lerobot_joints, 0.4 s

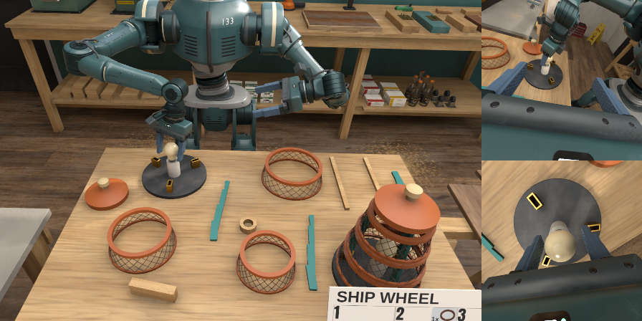R joints 90 28 -100 105 -102 88 102, 443 -108 100, 13 -16 -98, -40 -91 10, 64. L joints 37 44 -15 102 -58 86 -49, 426 161 282, -9 -95 -30, -99 7 8, 110. Torso joints 483. Base. Camera 1286 109 766, -77 1 -63, -1 100 2
{"right_j1.pos": 90.2, "right_j2.pos": 28.2, "right_j3.pos": -100.2, "right_j4.pos": 105.4, "right_j5.pos": -101.8, "right_j6.pos": 87.9, "right_j7.pos": 101.5, "right_grip.pos": 58, "left_j1.pos": 37.1, "left_j2.pos": 44.4, "left_j3.pos": -14.9, "left_j4.pos": 101.8, "left_j5.pos": -58.0, "left_j6.pos": 86.0, "left_j7.pos": -48.6, "left_grip.pos": 100, "t1.pos": 483.1, "forward.pos": 0.0, "left.pos": 0.0, "turn_left.pos": 0.0}

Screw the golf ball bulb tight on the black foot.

{"right_j1.pos": 87.8, "right_j2.pos": 33.3, "right_j3.pos": -95.7, "right_j4.pos": 102.8, "right_j5.pos": -93.1, "right_j6.pos": 82.7, "right_j7.pos": 40.5, "right_grip.pos": 58, "left_j1.pos": 37.5, "left_j2.pos": 44.4, "left_j3.pos": -14.9, "left_j4.pos": 101.9, "left_j5.pos": -57.9, "left_j6.pos": 86.1, "left_j7.pos": -48.3, "left_grip.pos": 100, "t1.pos": 480.6, "forward.pos": 0.0, "left.pos": 0.0, "turn_left.pos": 0.0}
